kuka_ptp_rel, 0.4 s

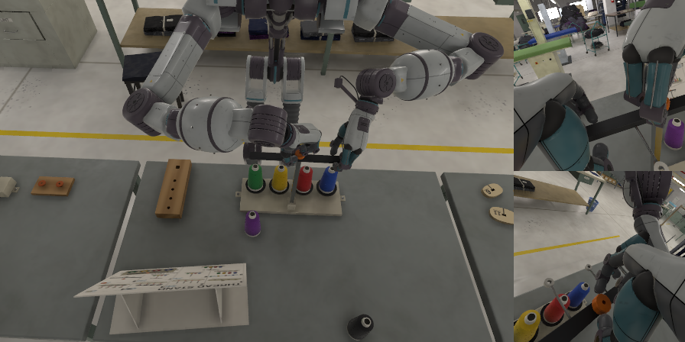R joints 88 26 -59 103 104 -86 -47, 575 73 1083, -4 5 -100, -50 86 7, 15, tips 15 34 133, 36 82 136, 8 56 87. L joints 71 71 -54 140 44 -64 78, 572 177 1062, 13 -35 -93, -99 -2 -13, 21, tips 24 -29 134, 25 -87 135, 9 -54 93. Torso joints 491. Base. Camera 1183 -31 1850, -58 -2 -81, -5 100 0

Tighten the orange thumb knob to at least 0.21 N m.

R: GRIP(0.0)
R: SET_thumb({thumb_x 3.1, thumb_y 10.1, thumb_z -1.4})
R: SET_index({index_x -3.4, index_y -9.9, index_z -2.3})
L: GRIP(21.1)
